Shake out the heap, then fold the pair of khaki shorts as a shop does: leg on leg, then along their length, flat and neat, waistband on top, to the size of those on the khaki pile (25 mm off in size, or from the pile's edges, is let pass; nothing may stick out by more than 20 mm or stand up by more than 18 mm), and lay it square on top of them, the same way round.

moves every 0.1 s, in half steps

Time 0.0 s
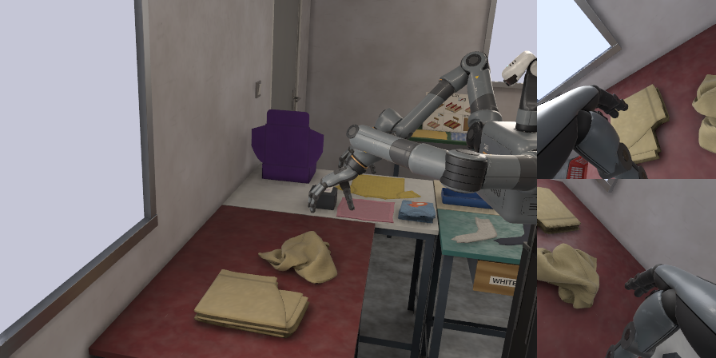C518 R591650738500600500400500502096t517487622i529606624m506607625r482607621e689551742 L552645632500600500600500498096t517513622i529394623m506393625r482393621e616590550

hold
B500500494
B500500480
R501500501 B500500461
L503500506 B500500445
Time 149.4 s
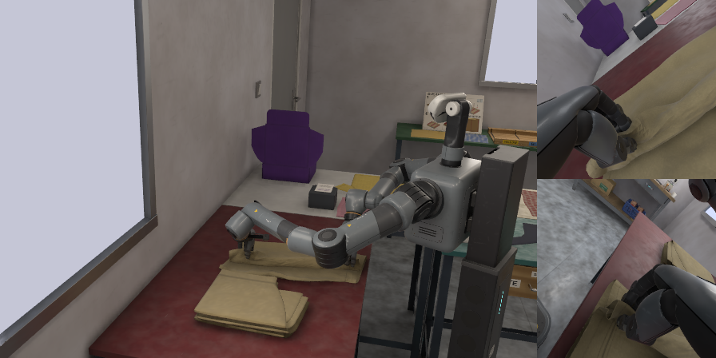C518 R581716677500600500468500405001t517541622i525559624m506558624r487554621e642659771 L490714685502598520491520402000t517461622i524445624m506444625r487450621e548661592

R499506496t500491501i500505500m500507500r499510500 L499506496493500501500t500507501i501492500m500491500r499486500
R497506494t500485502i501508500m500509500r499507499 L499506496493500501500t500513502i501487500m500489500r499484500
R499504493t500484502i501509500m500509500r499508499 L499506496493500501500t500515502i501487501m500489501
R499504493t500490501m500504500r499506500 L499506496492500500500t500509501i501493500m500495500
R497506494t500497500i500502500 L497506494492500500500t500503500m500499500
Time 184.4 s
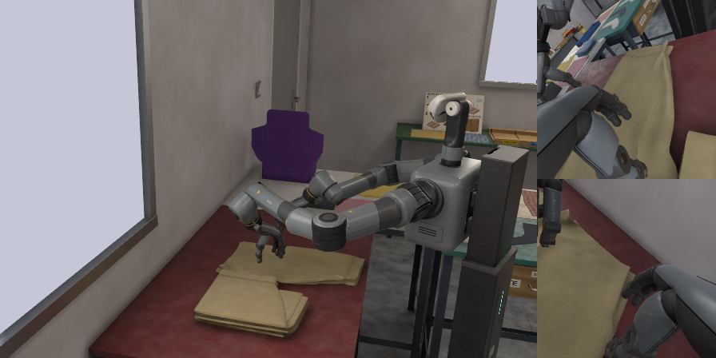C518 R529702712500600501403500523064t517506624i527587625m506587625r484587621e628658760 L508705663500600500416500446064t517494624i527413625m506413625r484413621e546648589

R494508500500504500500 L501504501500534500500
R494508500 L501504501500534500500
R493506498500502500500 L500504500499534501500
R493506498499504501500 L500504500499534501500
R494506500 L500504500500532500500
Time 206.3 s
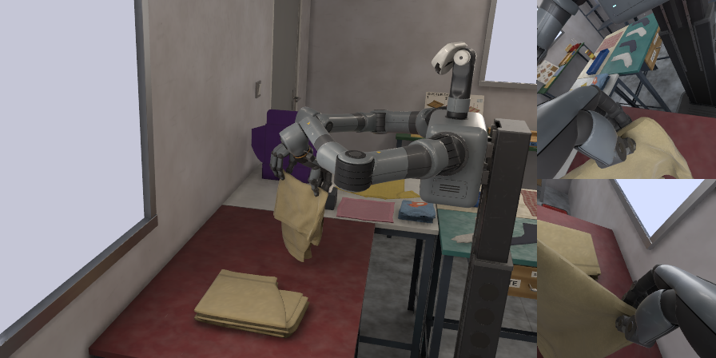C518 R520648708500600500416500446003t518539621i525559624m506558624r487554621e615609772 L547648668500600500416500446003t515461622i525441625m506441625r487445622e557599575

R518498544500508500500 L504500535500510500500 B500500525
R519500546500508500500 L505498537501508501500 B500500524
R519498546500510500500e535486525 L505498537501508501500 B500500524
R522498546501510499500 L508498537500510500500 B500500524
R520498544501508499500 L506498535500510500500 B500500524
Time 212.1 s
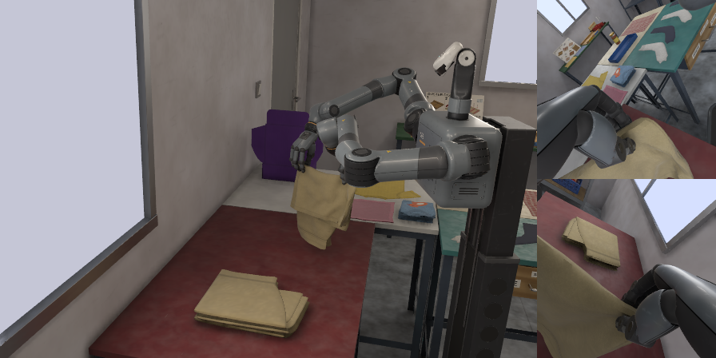C518 R540648735499600500432499426003t518539621i525559624m506558624r487554621e635570776 L576648703500600500432500426003t515461622i525441625m506441625r487445622e566604597

R529498536500486500500 L547498552500486500500
R518498522 L529498530500492500500
R507498507
R501500499501498499500 Lr500504499
hold
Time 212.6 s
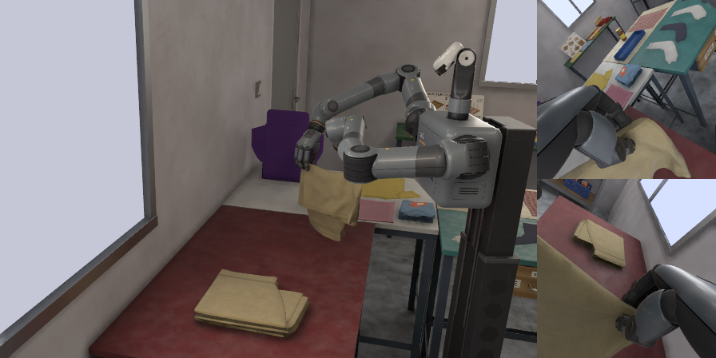C518 R543648739500600500436500423003t518539621i525559624m506558624r487554621e638567775 L581648708500600500436500423003t515461622i525442625m506441625r487445622e566603602

R499498499
hold
hold
L503498500
R501498499 L503496500
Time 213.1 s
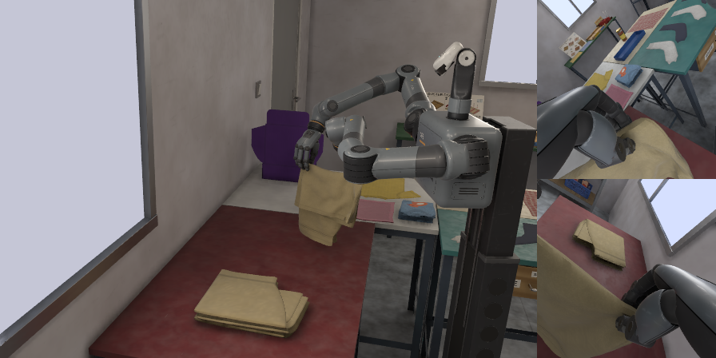C518 R543648739500600500436500423003t518539621i525559624m506558624r487554621e638567775 L581648708500600500436500423003t515461622i525442625m506441625r487445623e566603602

hold
hold
hold
hold
B500500504
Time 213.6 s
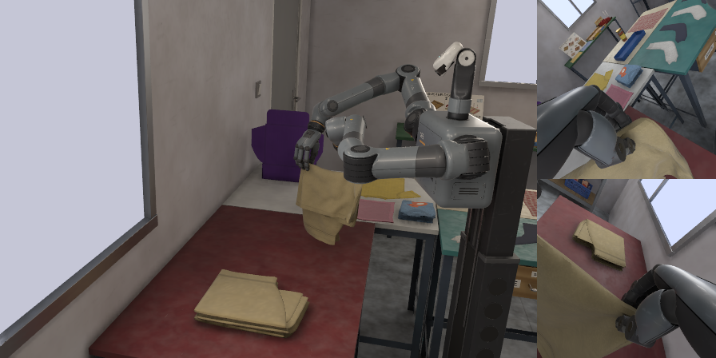C518 R543648739500600500436500423003t518539621i525559624m506558624r487554621e638567775 L581648708500600500436500423003t515461622i525442625m506441625r487445623e566603602

B500500516
B500500533
R499498496 L499500496 B500500551
R497498491 B500500562
R497498491 L499498493r501507497 B500500565
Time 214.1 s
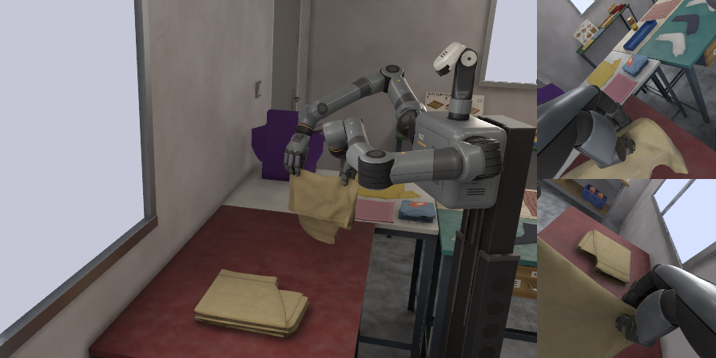C518 R531648719500600500450500414003t518539621i525559624m506558624r487554621e622567771 L573648695500600500449500414004t514461622i525442625m506441625r487445623e574603590

B500500563
L503498500 B500500556
B500500543
B500500525
R501498504 Li498519492 B502500509
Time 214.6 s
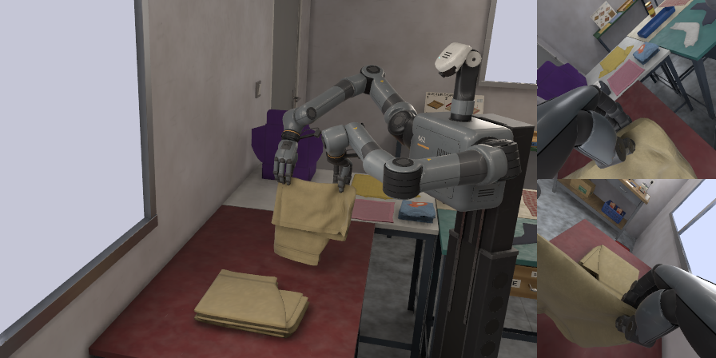C518 R522648696500600500465500406003t518539621i525559624m506558624r487554621e600568761 L568648679500600500464500407004t514462622i525442625m506441625r487447622e588603574

R503500506 L501500504 B511500503
B525500508
R493502498 B539501515
B549501521
B555501522
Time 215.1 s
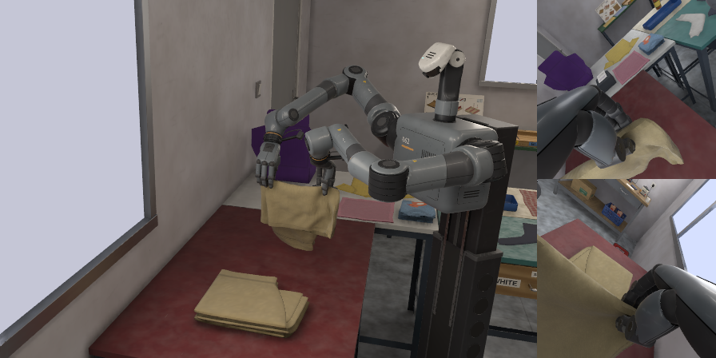C518 R503648684500600500469500405003t518539621i525559624m506558624r487554621e582567753 L549648669500600500469500405004t514462622i524442625m506441625r487447622e576603566

B554501521
B548501519
Lm500511495 B537501513
L511494506r500506497 B523500507
hold
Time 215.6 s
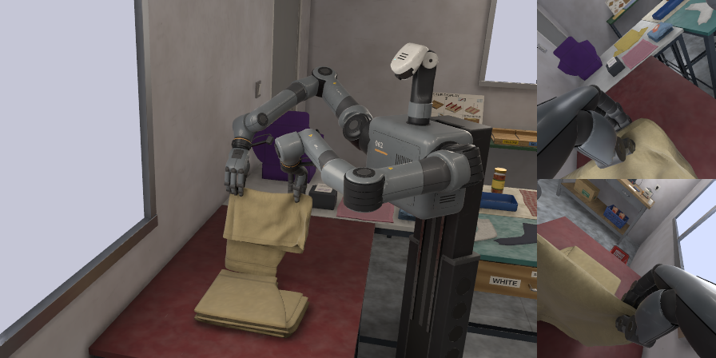C518 R482648667500600500474500403003t518539621i525559624m506558624r487554621e554567740 L529648655501600500474500403004t514462622i524442625m506442625r487447622e560603553

hold
hold
hold
hold
hold
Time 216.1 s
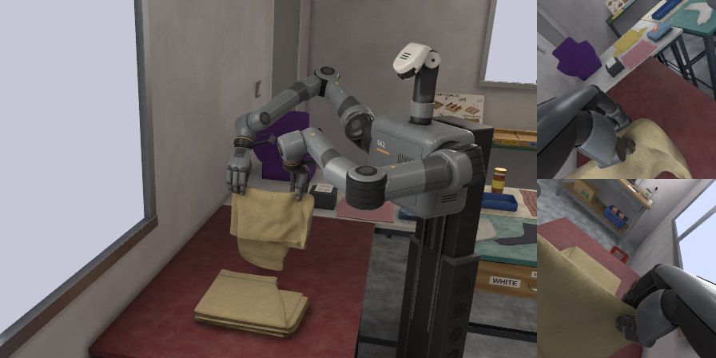C518 R483648669500600500474500403003t518539621i525559624m506558624r487554621e555567740 L530648656500600500474500404004t514462622i524442625m506442625r487448621e560603553

hold
hold
hold
hold
hold
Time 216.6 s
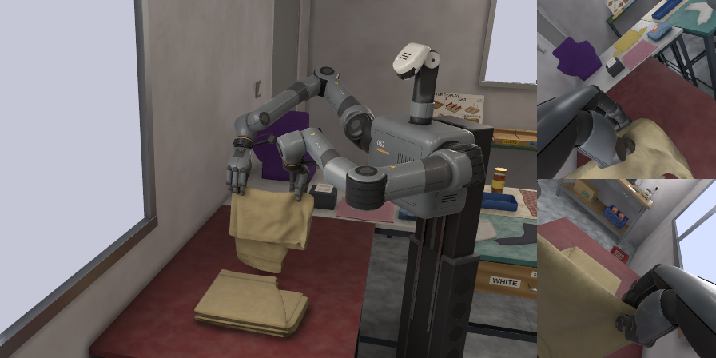C518 R483648669500600500474500403003t518539621i525559624m506558624r487554621e554567740 L530647656500600500474500404004t514462622i524442625m506442625r487448621e560603553

hold
hold
hold
hold
hold
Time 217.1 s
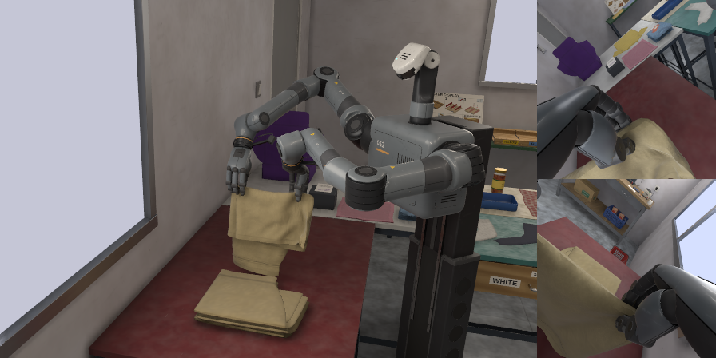C518 R483648669500600500474500403003t518539621i525559624m506558624r487554621e554567740 L530648656500600500474500404004t514462622i524442625m506442625r487448621e560603553

hold
hold
hold
hold
hold
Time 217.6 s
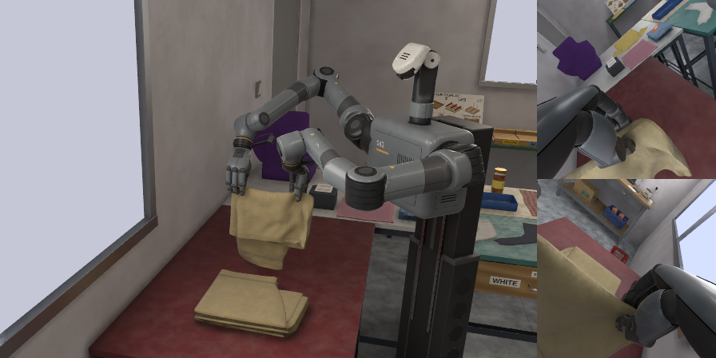C518 R483648669500600500474500403003t518539621i525559624m506558624r487554621e554567740 L530648656500600500474500404004t514462622i524442625m506442625r487448621e560603553

hold
hold
hold
hold
hold
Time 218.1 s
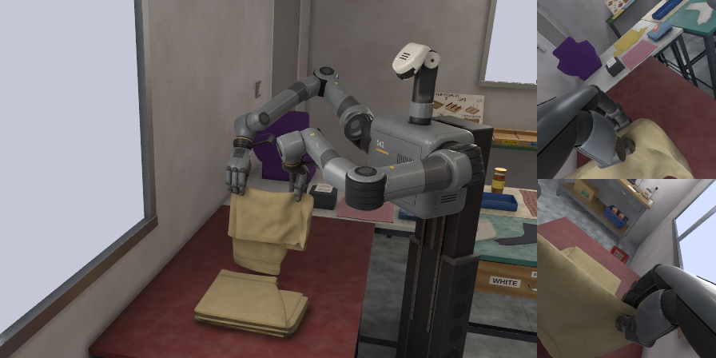C518 R483648668500600500474500403003t518539621i525559624m506558624r487554621e554567740 L530648656500600500474500404004t514462622i524442625m506442625r487448621e560603553

hold
hold
hold
hold
hold
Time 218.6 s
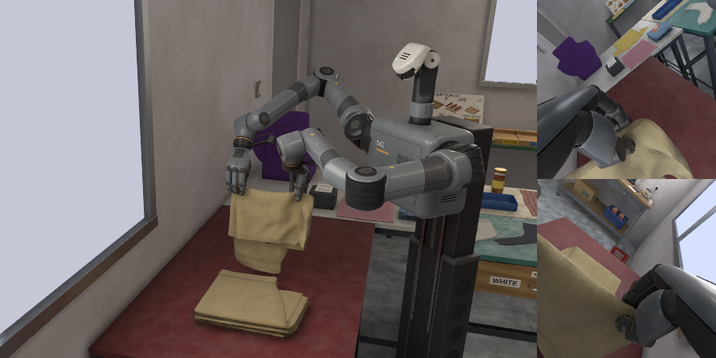C518 R483648668500600500474500403003t518539621i525559624m506558624r487554621e554567740 L530648656500600500474500404004t514462622i524442625m506442625r487448621e560603553

hold
hold
hold
hold
hold
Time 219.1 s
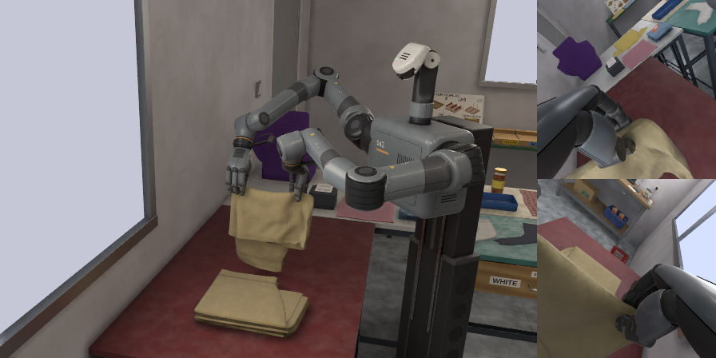C518 R483648668500600500474500403003t518539621i525559624m506558624r487554621e554567740 L530648656500600500474500404004t514462622i524442625m506442625r487448621e560603553

hold
hold
hold
hold
hold
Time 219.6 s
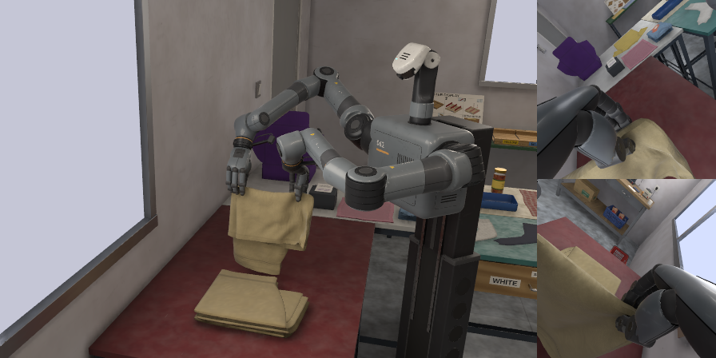C518 R483648668500600500474500403003t518539621i525559624m506558624r487554621e554567740 L530648656500600500474500404004t514462622i524442625m506442625r487448621e560603553

hold
hold
hold
hold
hold
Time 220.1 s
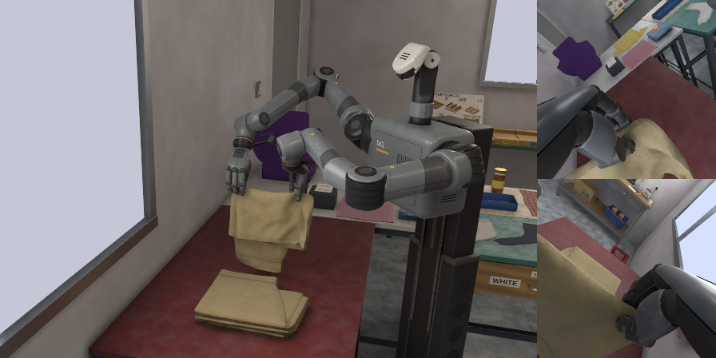C518 R483648668500600500474500403003t518539621i525559624m506558624r487554621e554567740 L530648656500600500474500404004t514462622i524442625m506442625r487448621e560603553

R499516496504500499500 L499516496504498499500
R496532493509498497500 L497534494510498499500
R493538490511498497500 L494542494513498499500
R492538489511498497500 L493542493511498497500
R495542489511498497500 L496542490511498497500
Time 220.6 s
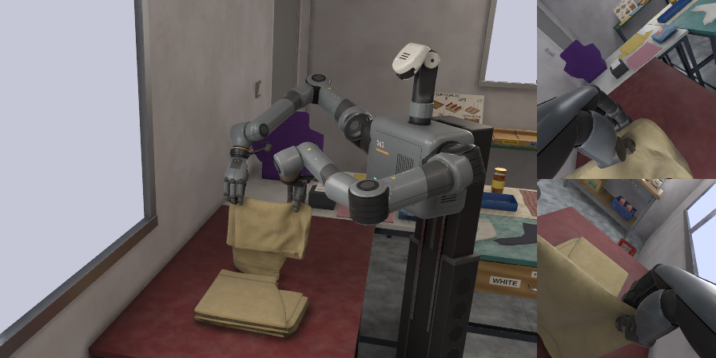C518 R482657667503600509476509403003t518539621i525559624m506558624r487554621e548574740 L529657655502600509475509404004t514462622i525442625m506442625r487448621e563610550

R499544490510500499500 L499544490511498497500
R500546489510500499500 L500548489511500497500
R499546487511500497500 L499548487511500497500
R497548489511500497500 L496548487511500497500e516530490
R496548490513500499500 L496546487510500499500
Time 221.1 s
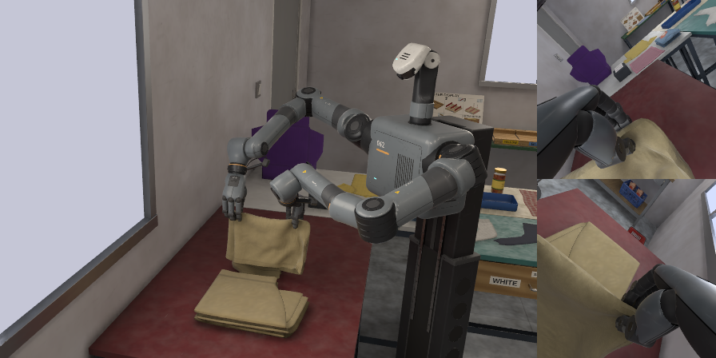C518 R481670664505598519476520405003t518539621i525559624m506558624r487554621e541586739 L528670652505598519476520405004t514462622i525442625m506442625r487448621e567621547

R497546489513500499500 L497546489511500497500
R497542486510500499500 L497544486511498497500
R493524473506500500500 L496526473
R491508459503500500500 L492508457503500500500
R490498452503500500500 L490498452
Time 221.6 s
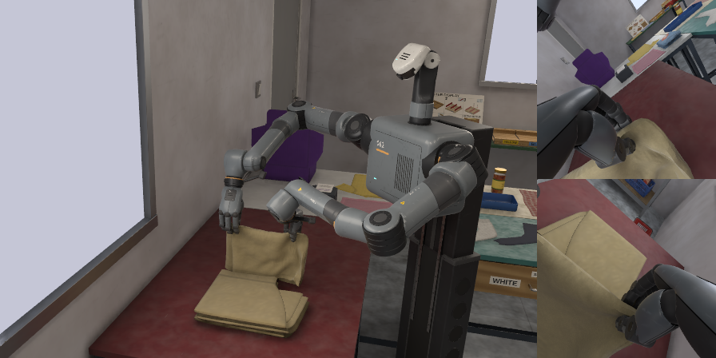C518 R479678657506596526476527407003t518539622i525559624m506558624r487554621e534598735 L526678645506596526476527407004t515462622i525442625m506442625r487448621e572628544

R490498452 L488498453503500500500
R488498453 L488500453
R490500455501500499500 L490498455501500499500
R490500455 L491498453501500499500
R490498455 L490498455e513494482
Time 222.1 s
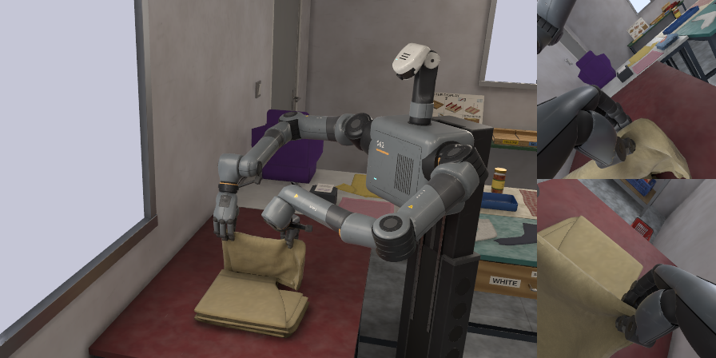C518 R476678644507596527477528407003t518539622i525559624m506558624r487554621e526606727 L523678632507596528476528407004t515462622i525442625m506442625r487448621e577628539

R490498455503500500500 L488500453e512492483
R491498453 L490500452501500499500e512494483
R490498452 L490500452503500500500
R488498453501500501500 L490498455503500500500
R490498455 L490498455
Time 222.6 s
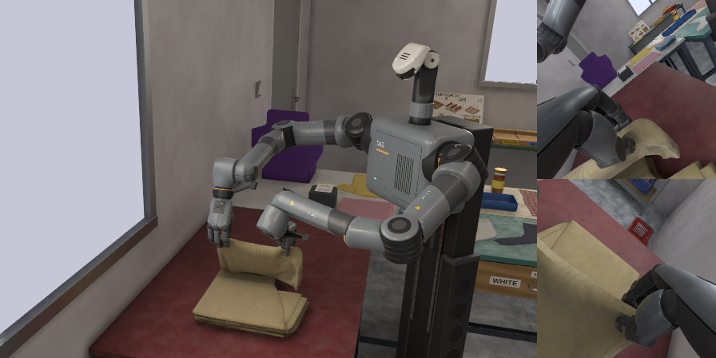C518 R473677631507595529477530408003t518539622i525559624m506558624r487554621e520612717 L520678619507595530476530408004t515462622i525442625m506442625r487448621e580627534

R491498456501500499500 L489498457
R493498473 L495500472
hold
L500498500
R501498501
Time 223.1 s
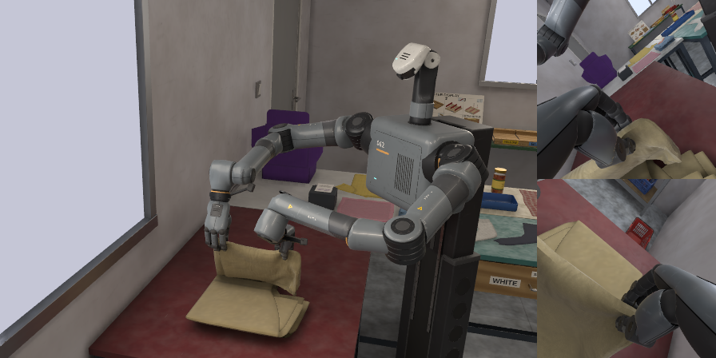C518 R472677626507595530477531408003t518539622i525559624m506558624r487554621e517614711 L519678614507595529477530408003t515462622i525442625m506442625r487448621e581627533

hold
hold
hold
hold
hold
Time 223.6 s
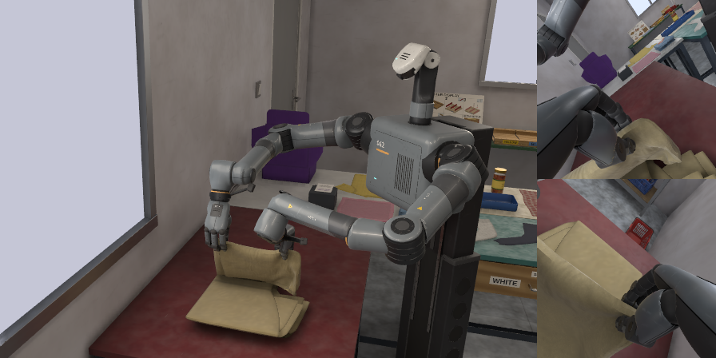C518 R472677626507595530477531408003t518539622i525559624m506558624r487554621e517614711 L519678614507595529476530408004t515462622i525442625m506442625r487448621e581627533

R499490501503500500500 L499488501504500499500
R497482500504500499500 L497478500
R497478497504500499500 L496476499504500499500
R497480497504500499500 L497478497504500499500
R497486491 L496486490504500499500
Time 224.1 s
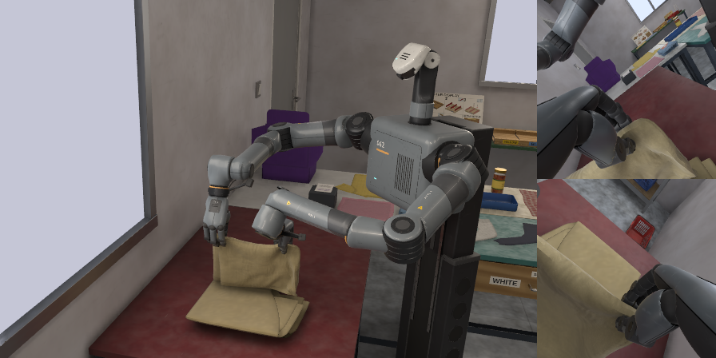C518 R471673626508594533477534409003t518539622i525559624m506558624r487554621e516612710 L518673614509594533477534409004t515462622i525442625m506442625r487448621e581626533

R496496484 L495496483
R495502480 L496502479
R495504477 L496504479
R496506476 L495506477
R495510474 L495510474e501496496
